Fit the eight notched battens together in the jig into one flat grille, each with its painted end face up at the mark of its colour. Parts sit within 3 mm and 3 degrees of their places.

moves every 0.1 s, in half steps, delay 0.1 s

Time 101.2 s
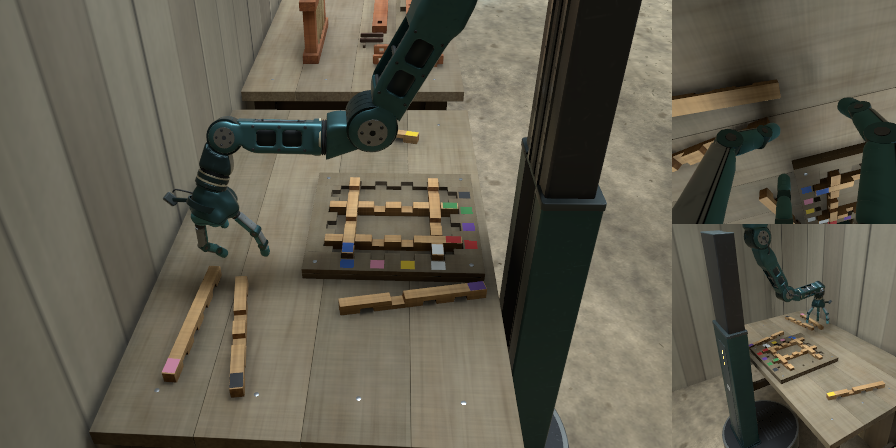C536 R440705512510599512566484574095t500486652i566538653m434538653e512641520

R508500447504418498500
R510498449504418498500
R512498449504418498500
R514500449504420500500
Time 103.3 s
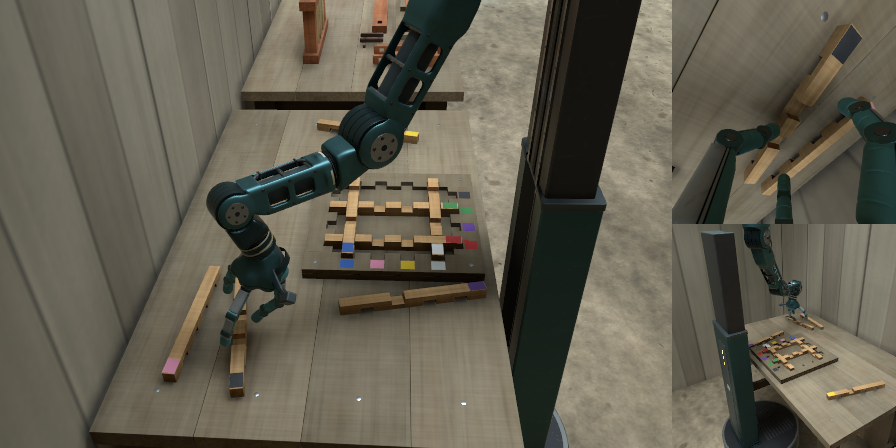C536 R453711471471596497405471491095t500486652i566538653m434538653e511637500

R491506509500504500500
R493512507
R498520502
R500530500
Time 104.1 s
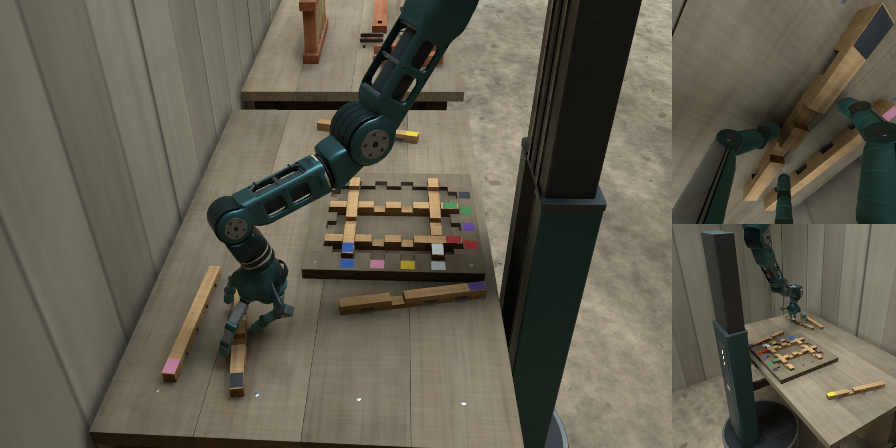C536 R452719472471596498405471493095t500486652i566538653m434538653e507635499

hold
Rt500500501
Rt500499501
R500500500t500497501i496498500m504498500
Rt500499500i491495502m509495502
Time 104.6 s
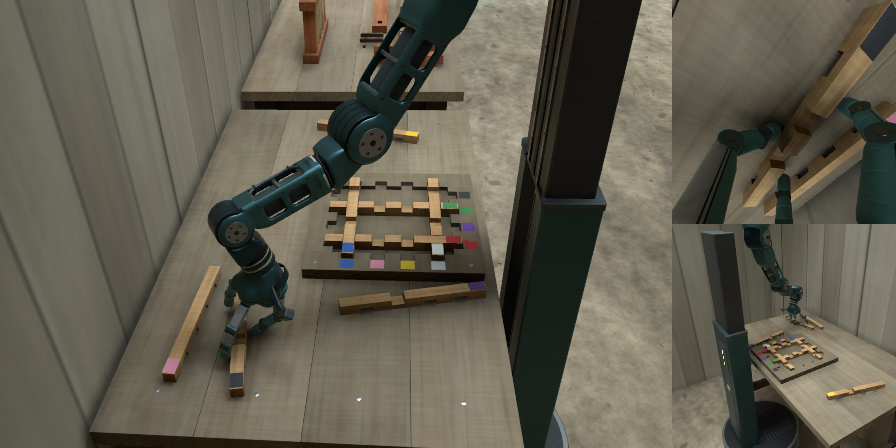C536 R452721472471596498405471493094t500486652i566538653m434538653e506634499

Rt500512495i491495502m509495502
Rt500512495i491495502m509495502
Ri491495501m509495501
Ri491495501m509495501
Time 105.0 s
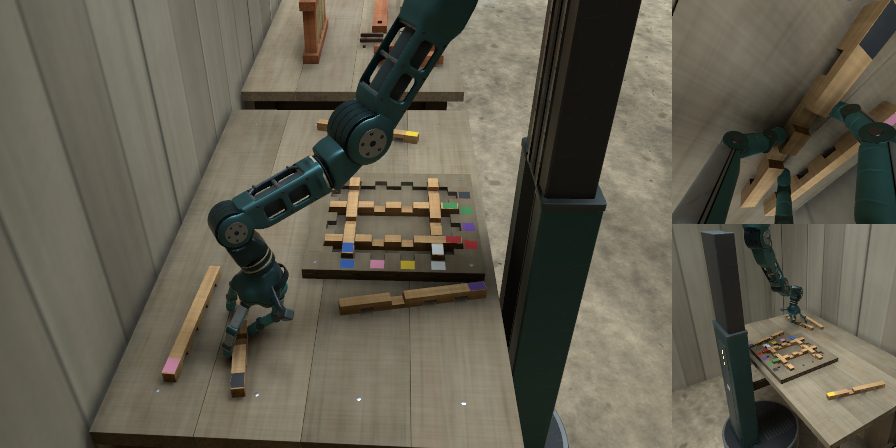C536 R452721472471596498405471493074t500494649i557533654m443533655e506634499

Ri491495501m509495501
Ri491495501m509495501
Ri491495501m509495501
Ri491495500m509495500
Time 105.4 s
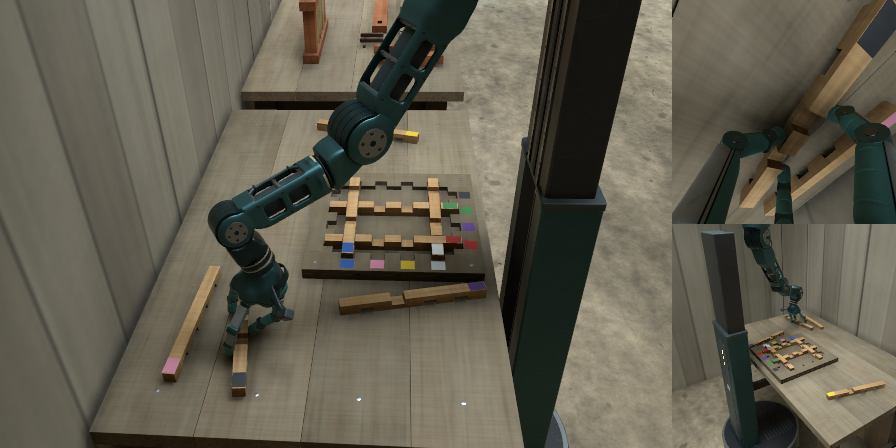C536 R452721472471596498405471493067t500493650i551530655m448530655e506634499

Ri491495500m509495500
hold
hold
R500490500
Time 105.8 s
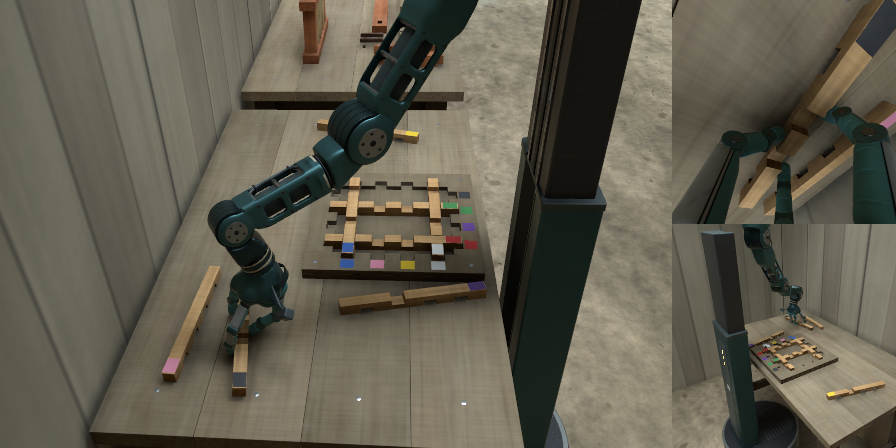C536 R452720472471596498405471493063t500492650i549528655m451528655e506634499

R500476500
R498458504
R497444510498498502500
R489436531497492510500
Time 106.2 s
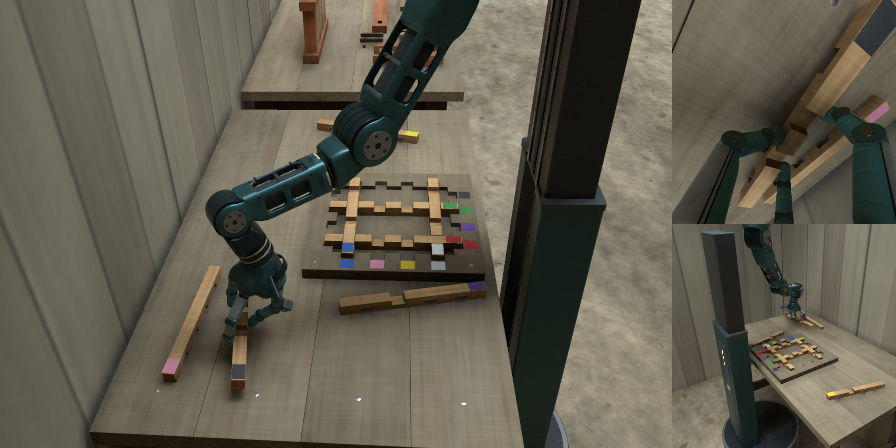C536 R452714472471596498405471493062t500492650i548528655m452528656e508636500

R483438558495484516500
R480458592497478518500
R482480622501472518500
R494488645505470516500
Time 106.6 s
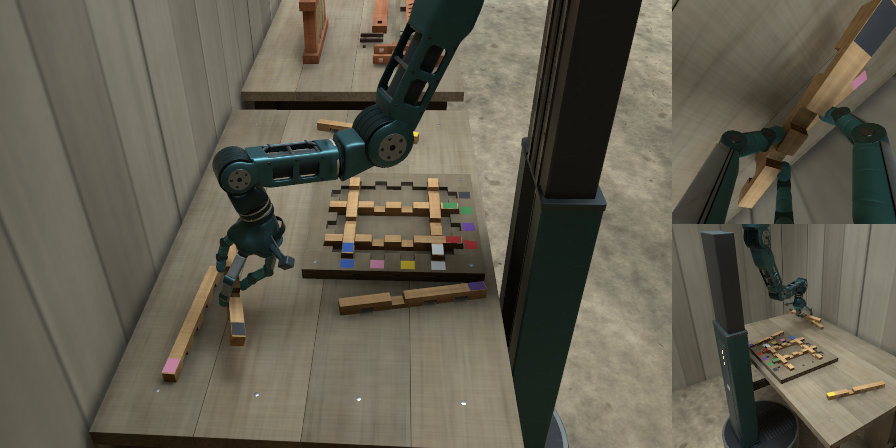C536 R448703488461592490410460481062t500492650i548528655m452528656e516642508

R507488656511472513500
R523484659515472509500
R539482653516472505500
R554484646518474501500
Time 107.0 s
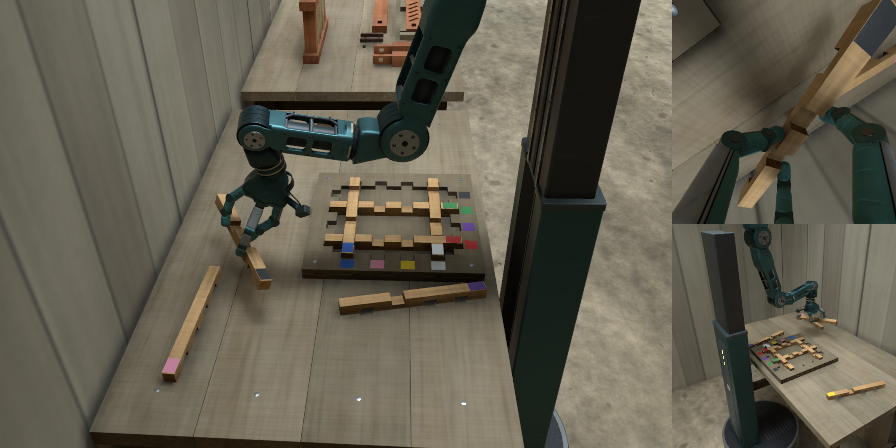C536 R450700521456589487421455459062t500492650i548527655m452528656e526646519

R566486637518474497500
R575490626517472493500
R584494617517470489500
R593498605515468487500
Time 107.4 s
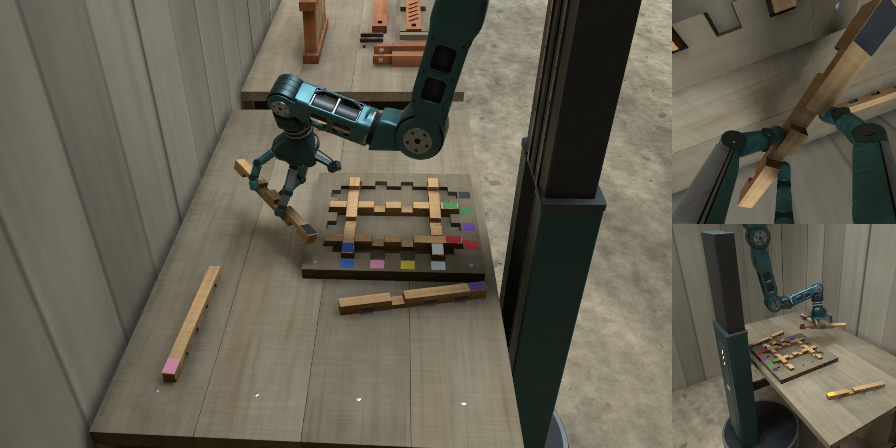C536 R465697550462592489430464438062t500492650i548527655m452528656e535648525

R600502594513466485500
R607508581509464485500
R610512569507464485500
R613512555507462485500
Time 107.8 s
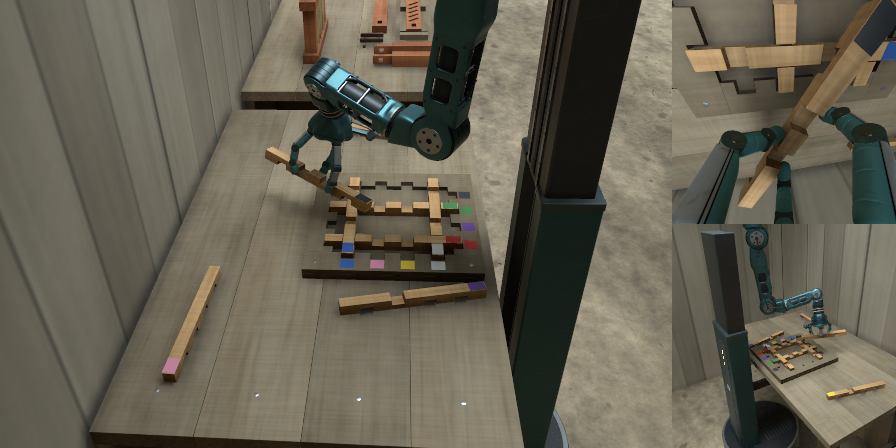C536 R488698570475596487446475420062t500492650i548527655m452528656e544649525

R614512543505460486500
R611514531501460488500
R604514521499460490500
R587516511497462492500
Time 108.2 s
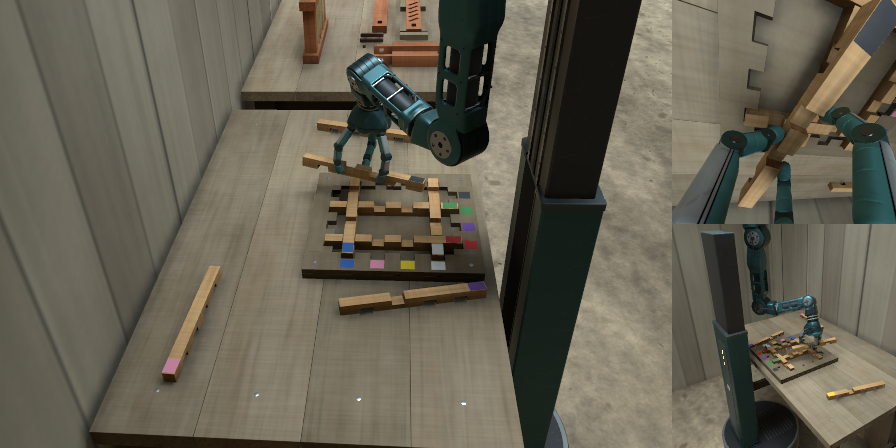C536 R513701578488598483469480407062t500492650i548527655m452527656e551650519

R568518502497468492500
R546520498498476494500
R528520498496484496500
R512514499498492498500
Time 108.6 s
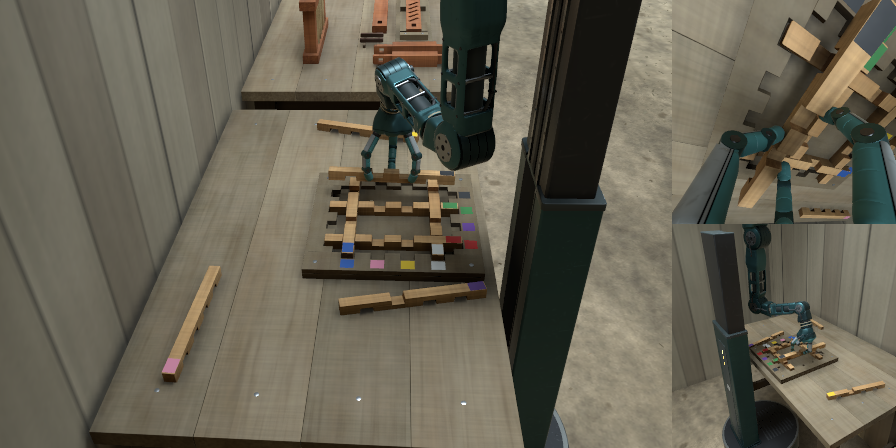C536 R527705579497598479489478403062t500492650i547527655m452527656e553650514

hold
R500500500
hold
R500500500
R500508498510500499500
R498518496518500499500
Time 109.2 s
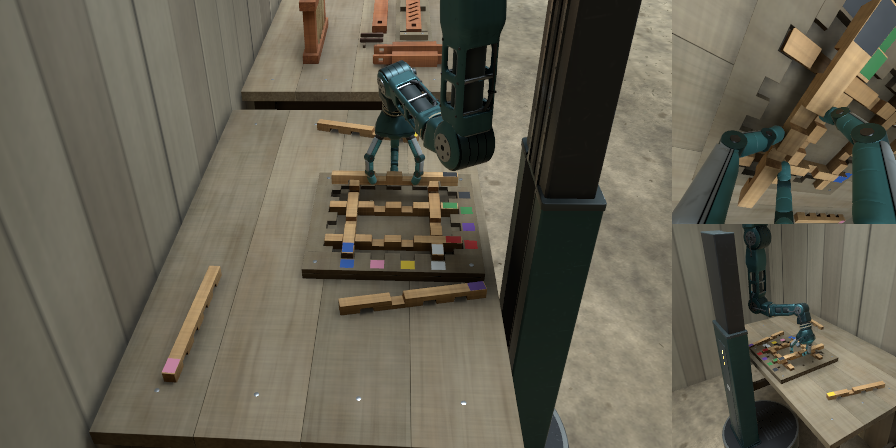C536 R528706579498598478491478403062t500492650i547527655m452527656e553650514

R500526494
R500530496504500500500
R500528500
R500526502
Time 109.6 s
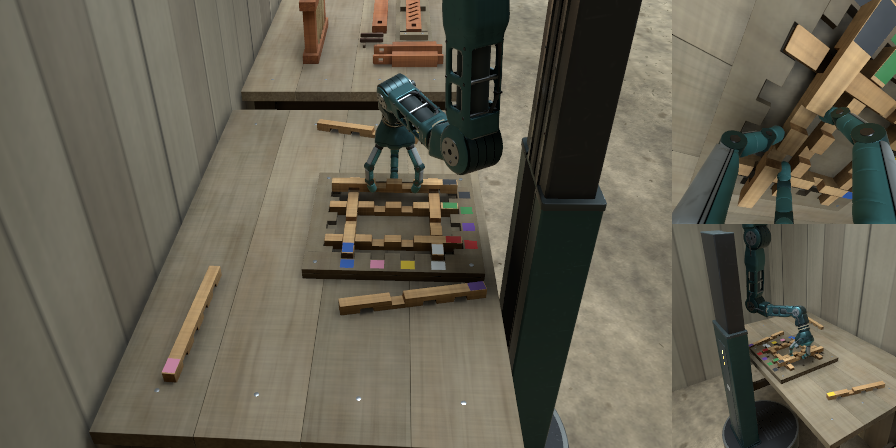C536 R527711578499599486491486401062t500492650i547527655m452527656e556649510

R500520502
R500514500
R500508500
hold
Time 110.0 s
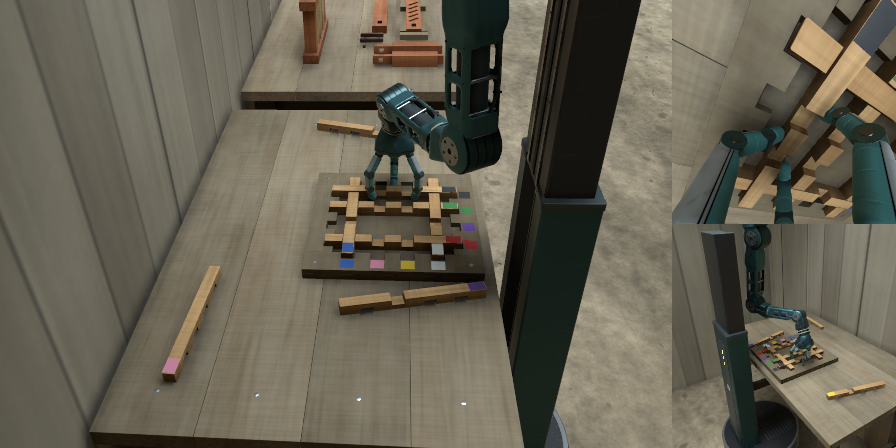C536 R527716579499599486491486401062t500492650i547527655m452527656e555649510

hold
Rt500497500i508504500m493504500
Rt500496500i509505499m491505499
Rt500495500i509505499m491505499
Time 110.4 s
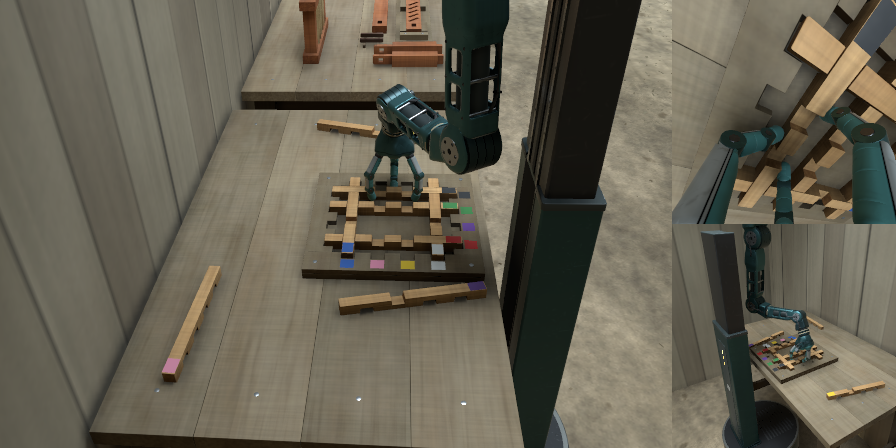C536 R527716579499599486491486401067t500490650i550529656m450529656e555649510

Rt500497500i509505498m491505498
Rt500499501i508505498m492505498
Ri507504499m493504499
Rt500500502i505503499m494503499
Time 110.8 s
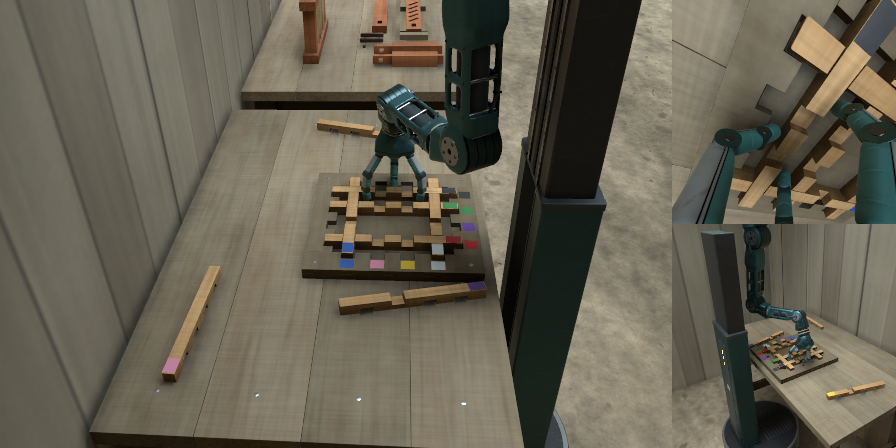C536 R527716579499599486491486401086t500486651i561535654m439535654e555649510

Ri504503499m496502499
hold
hold
R500490500
R500478500
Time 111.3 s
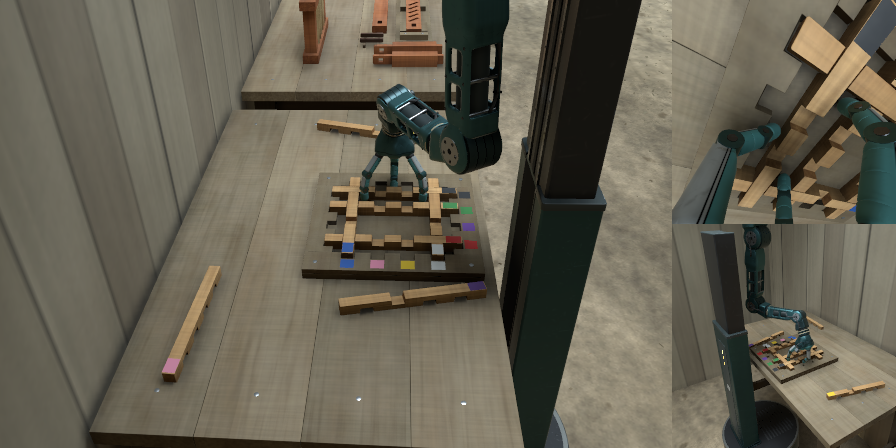C536 R527716579499599486491486401094t500486653i566538653m434538653e555649510

R500460500
R500450500
R500456500
R500472498
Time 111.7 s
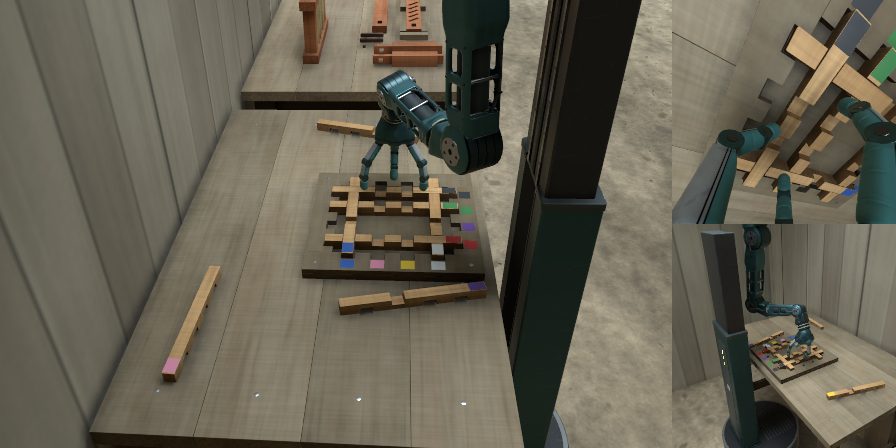C536 R527707579498599487491487401094t500486653i566538653m434538653e556649510

R500486500
hold
hold
hold
B498500499
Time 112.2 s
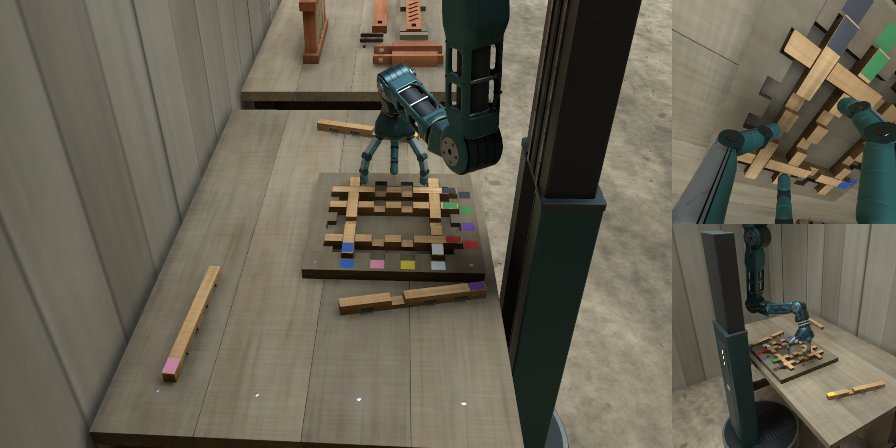C536 R527705579499599486491486401094t500486653i566538653m434538653e556649510

B491500497
B481500494
B471500491
B462500488
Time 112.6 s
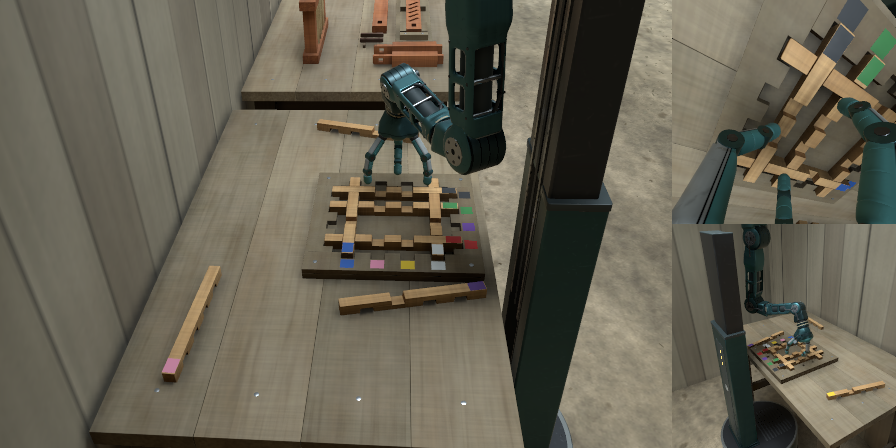C536 R531705579499599486490486401094t500486653i566538653m434538653e559649510

B453501485
B446501483
B441501482
B437501481
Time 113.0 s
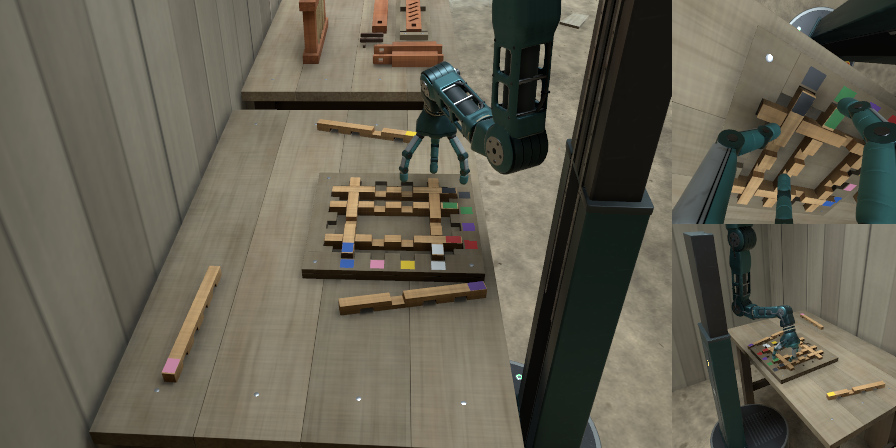C536 R554705579498599486486486402094t500486653i566538653m434538653e578649508

B433501479
B432501479
B432501479
B434501479
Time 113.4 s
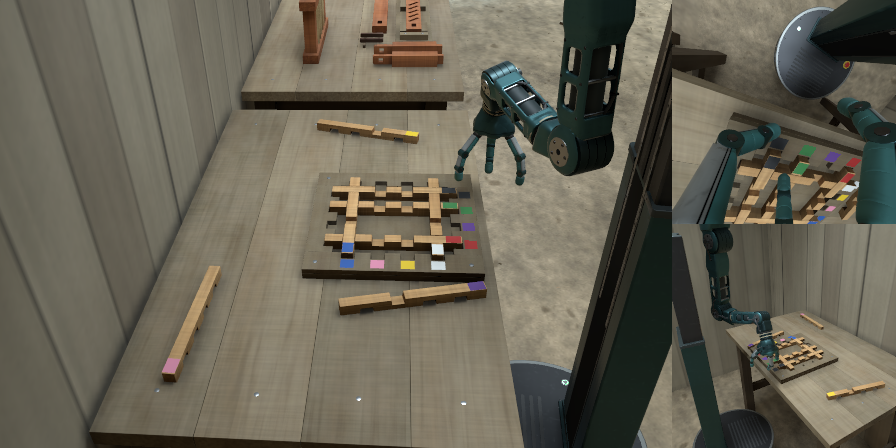C536 R586705576497599487480486403094t500486653i566538653m434538653e606649505

B437501480
B442501481
B448501483
B455501486
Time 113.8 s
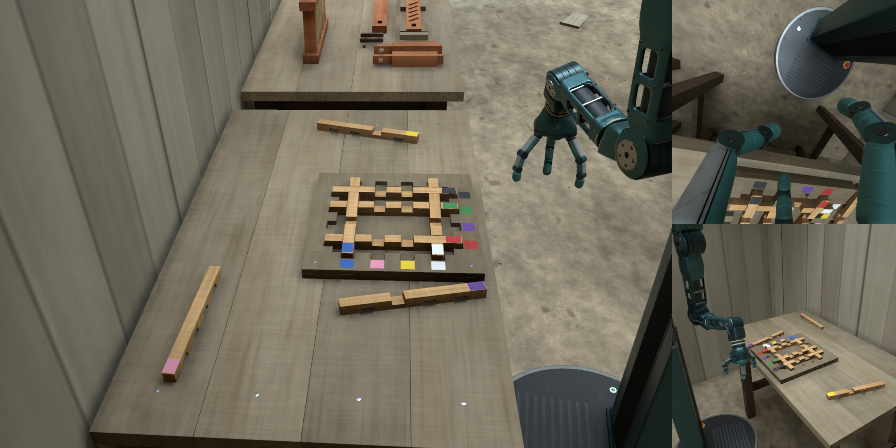C536 R618705572496599487474486404094t500486653i566538653m434538653e633649500

B463501489
B472501492
B482500495
B492500499
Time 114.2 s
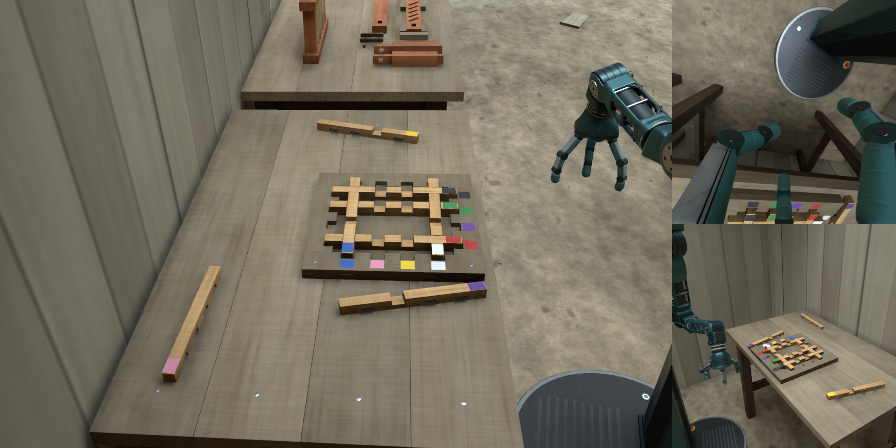C536 R637705569495599487470486405094t500486653i566538653m434538653e649649496

B502500496
B511500486
B519500474
B526499462
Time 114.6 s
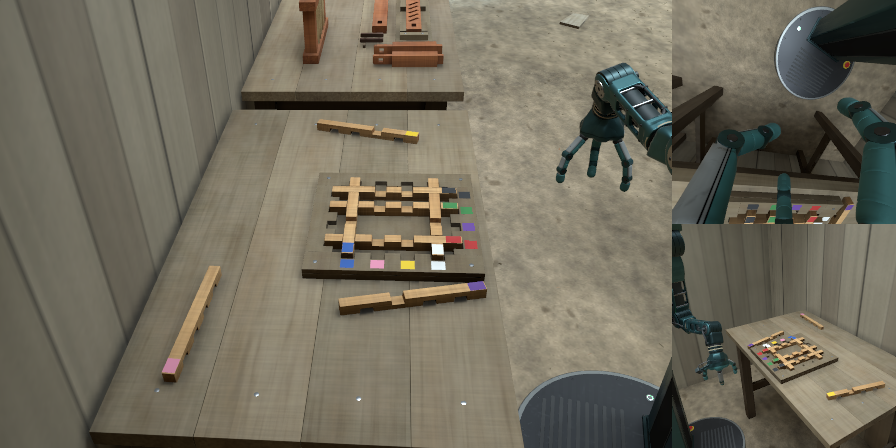C536 R638705569495599487469486406094t500486653i566538653m434538653e649649496

B534499452
B541498444
B547498437
B551497431
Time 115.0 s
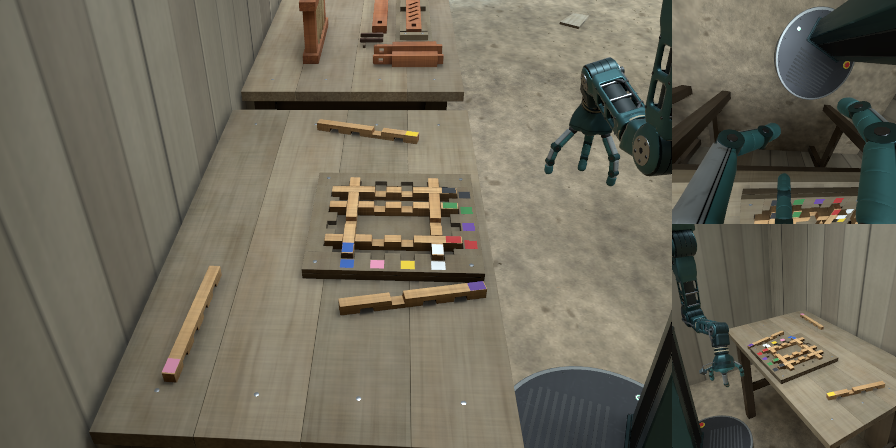C536 R634705577494599488457486411094t500486653i566538653m434538653e635649503

B555496426
R501500502 B557496422
B559496422
B559495422
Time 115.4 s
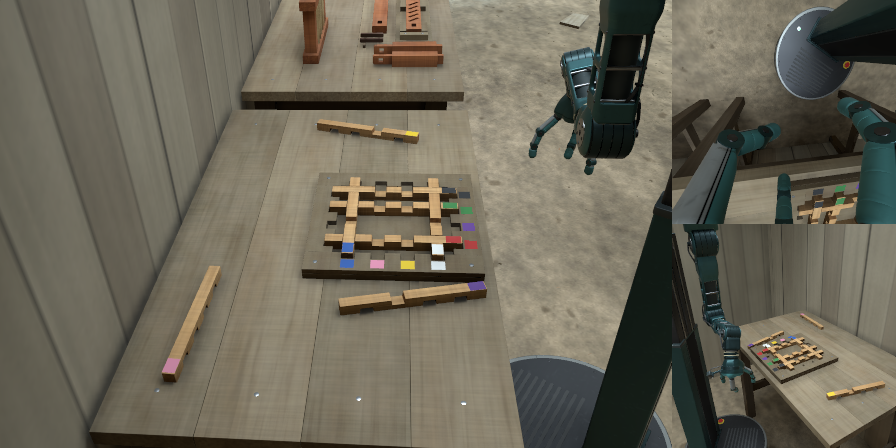C536 R629705592491599490438486423094t500486653i566538653m434538653e615649519

B558495422
B555496427
B551496434
B547497439
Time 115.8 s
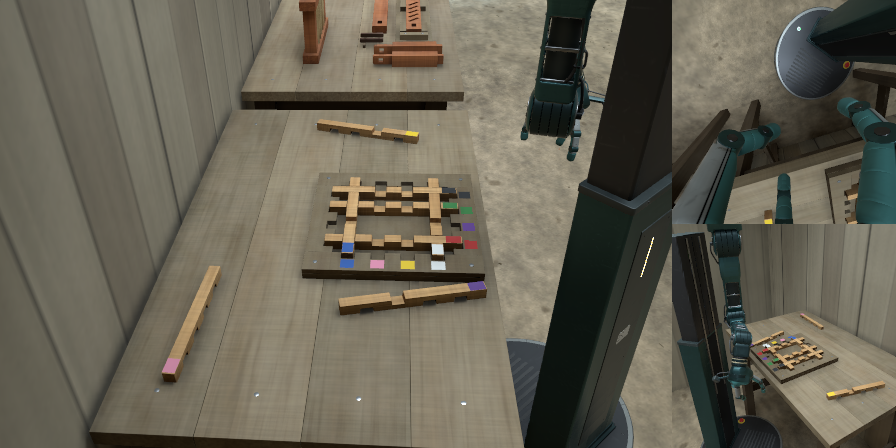C536 R629705609489599492422486439094t500486653i566538653m434538653e597649541

B541497446
B535498455
R501500498 B527498465
B519499476
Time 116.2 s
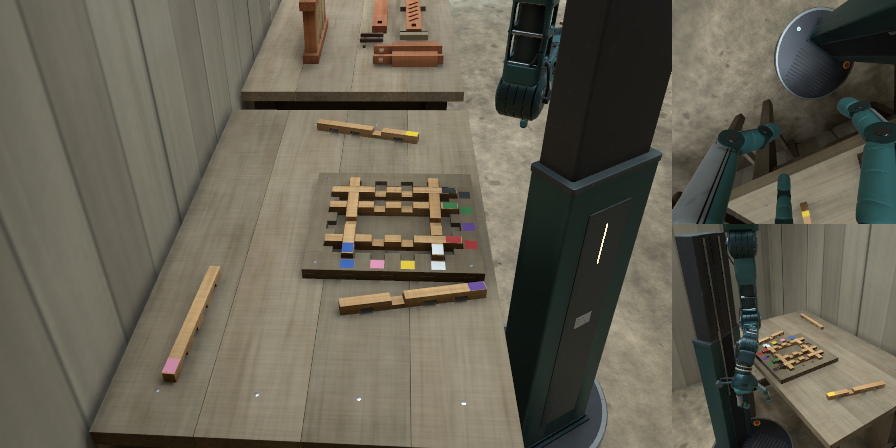C536 R631705621488599494412486454094t500486653i566538653m434538653e588649559

B511499487
hold
hold
hold
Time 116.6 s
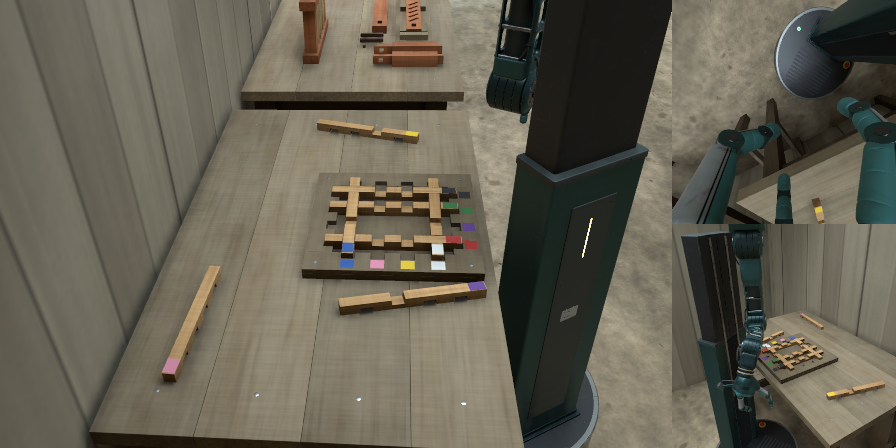C536 R631705624488599494410486458094t500486653i566538653m434538653e586649565

hold
hold
R498500504
hold
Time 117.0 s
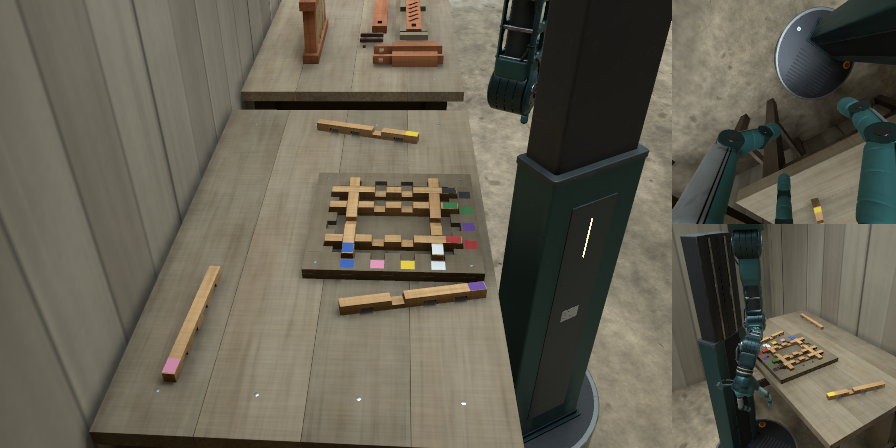C536 R631705624487599494410486458094t500486653i566538653m434538653e586649565

hold
hold
R497498505503506499500
R493498514506514496500
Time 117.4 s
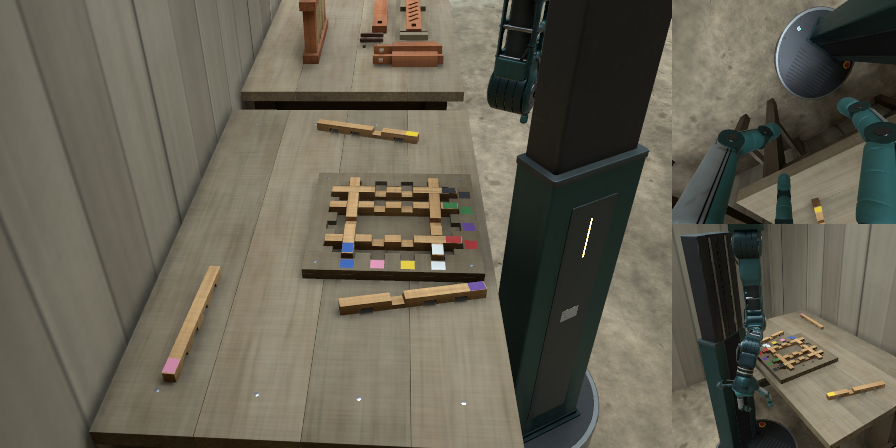C536 R631705624487599494410486458094t500486653i566538653m434538653e586649565

R488498525506524496500
R482496538508532497500
R475494552510542498500
R466492561511548501500
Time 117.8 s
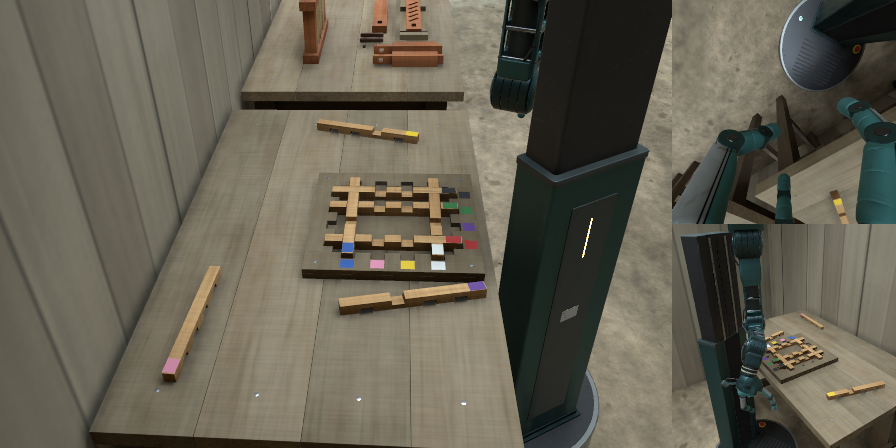C536 R629704630489599501404490473094t500486653i566538653m434538653e588649565

R457492566512550503500
R450492567513552506500
R444492566516552508500
R438492564519552511500
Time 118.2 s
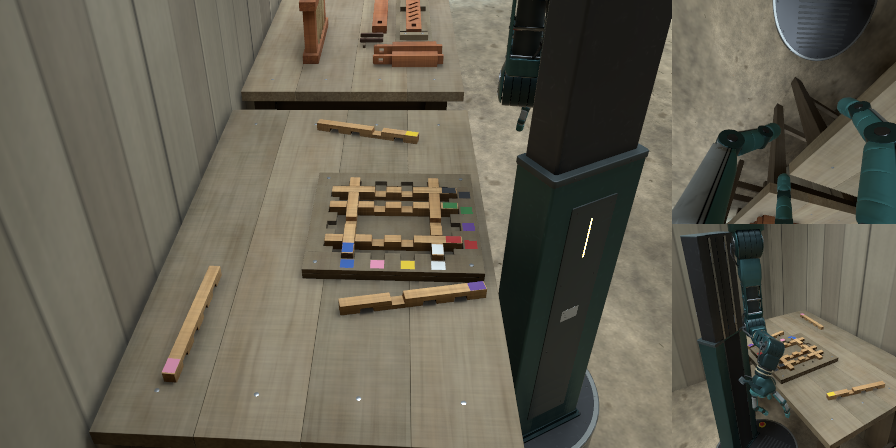C536 R620702644491599514401489509094t500486653i566538653m434538653e592650573

R432492558520552514500
R428492557519550516500
R421492553517548519500
R416492551517548524500
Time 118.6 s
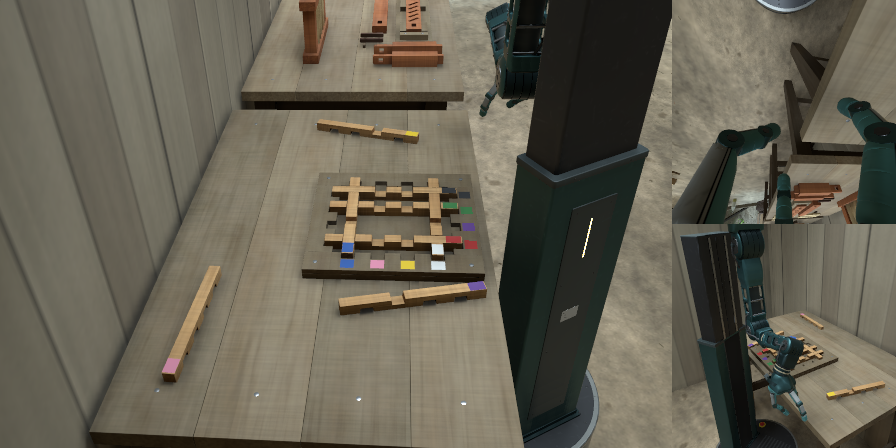C536 R605701657491595531413477543094t500486653i566538653m434538653e593650581

R411492546517546526500
R408492540514544527500
R403492531510544529500
R400492528505542531500
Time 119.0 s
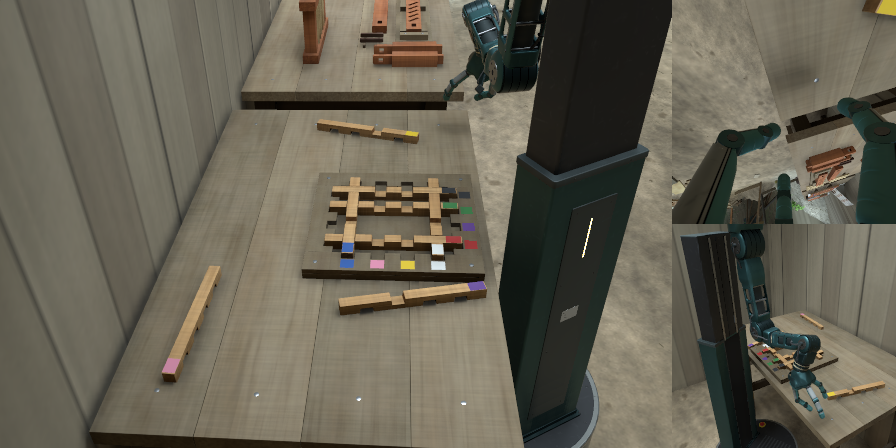C536 R585699667488588546438458566094t500486653i566538653m434538653e591649588

R397492521501542531500
R392492513498542532500
R389492505492542530500
R388490497485540526500
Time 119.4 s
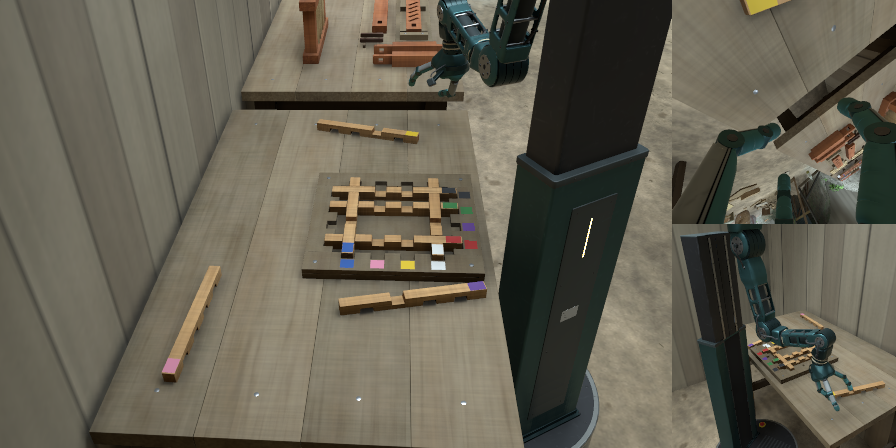C536 R563697672485585551473447580094t500486653i566538653m434538653e586647594

R388490488478540523500
R390490480474540517500
R391490472472540509500
R397490466470540503500
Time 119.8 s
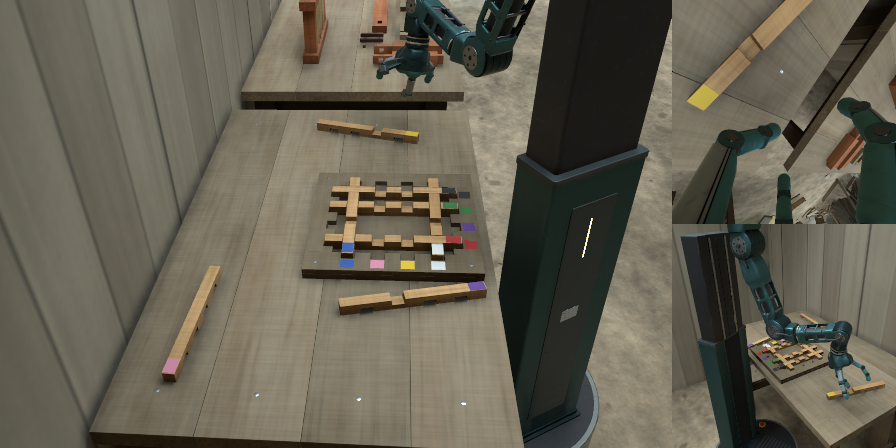C536 R538695669487589543507458590094t500486653i566538653m434538653e578644602

R413492465469536496500
R433494468471532491500
R457494475479522488500
R477496482483514490500
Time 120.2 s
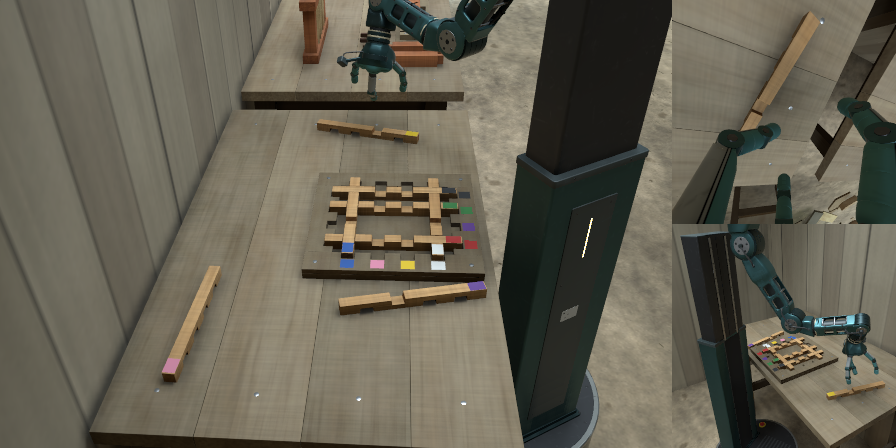C536 R519694661500597524531477592094t500486653i566538653m434538653e565637611

R491498491
R499500497496502498500
hold
hold
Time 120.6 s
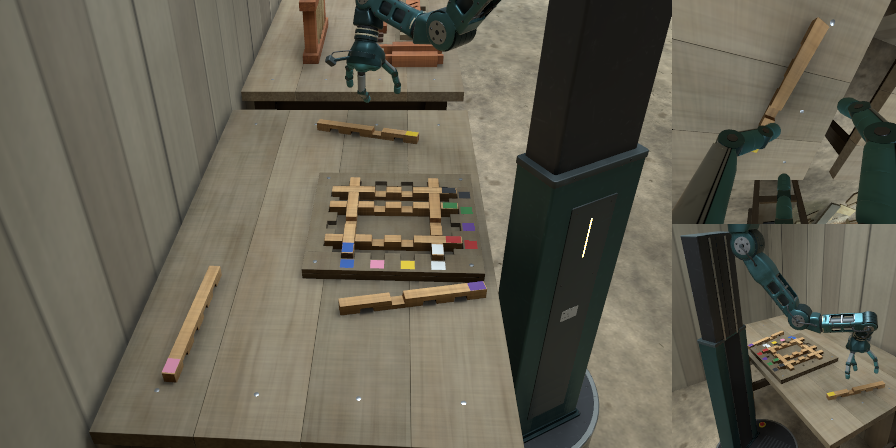C536 R516693658507599516536483592094t500486653i566538653m434538653e561633614

hold
R500510500e501510498
R500526500e501526498
R502542501e501540498
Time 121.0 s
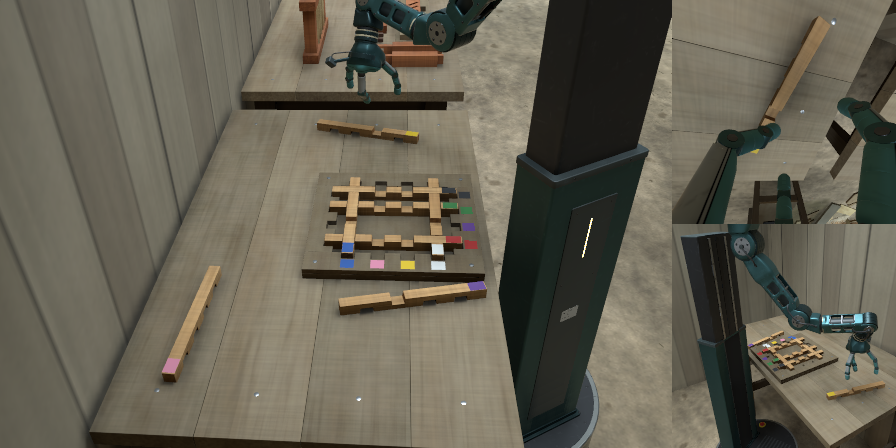C536 R517695658507599516536483592094t500486653i566538653m434538653e561634614

R501550503e500544500
R499550502e500544500
R498546499e500544500
R500540500e501544498
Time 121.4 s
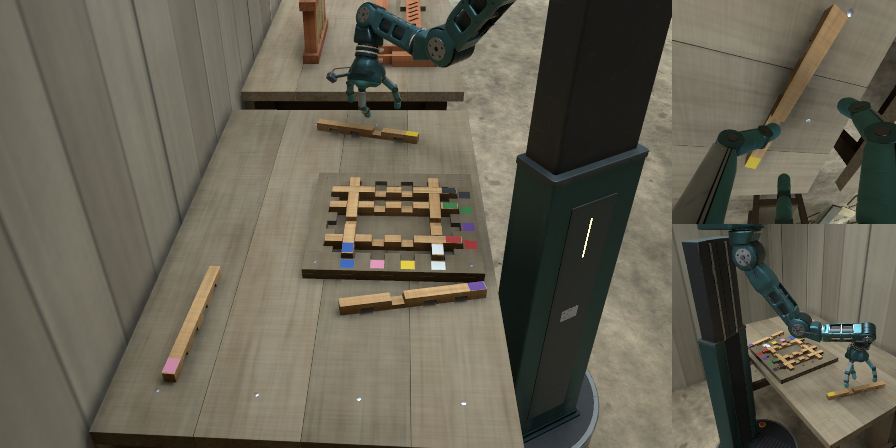C536 R517706658507599516536483592094t500486653i566538653m434538653e561643614

R500528500e501542498
R500512500
hold
hold
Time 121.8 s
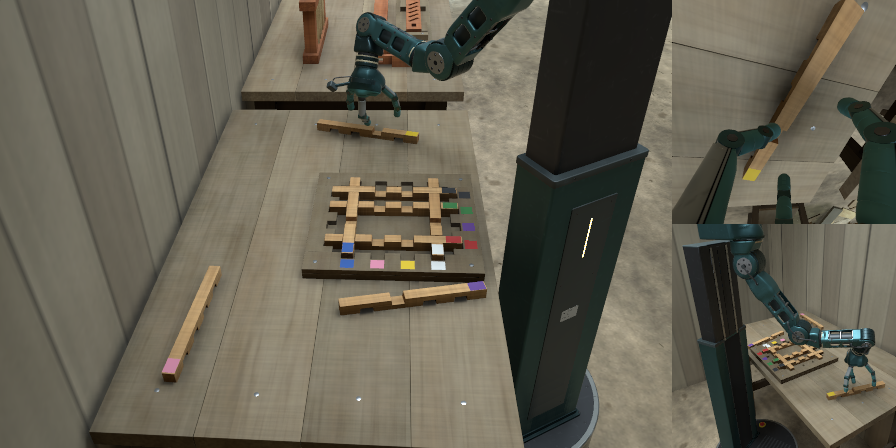C536 R517711658507599516536483592094t500486653i566538653m434538653e561651614

hold
hold
R495500497500498500500
R490500493500496500500
R488500492
